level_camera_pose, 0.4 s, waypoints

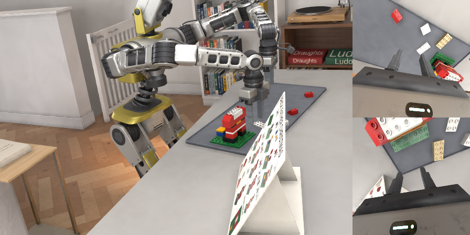R 206 597 1352, 0 100 0, 73 0 68, 46. L 302 557 1573, -1 100 0, -42 -1 -91, 46. Base. Camera 717, -5 38 92, 99 13 0
R551649588500600500573500568046 L576639643499600500458499409046 B500500500

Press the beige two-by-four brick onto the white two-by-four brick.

R566661606500600500573500568046 L595639661500600500529500404046
